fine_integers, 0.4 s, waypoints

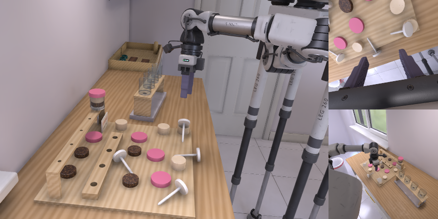R 618 -53 200, 10 13 -99, -76 -63 -16, 61. Base. Camera 1143 601 515, -51 -75 -42, -84 53 7
61815,-5309,19964,-26953,12705,-503,6101,0,0,0

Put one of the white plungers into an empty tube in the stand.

60178,-7199,18108,-28992,4117,-1733,6101,0,-4,2
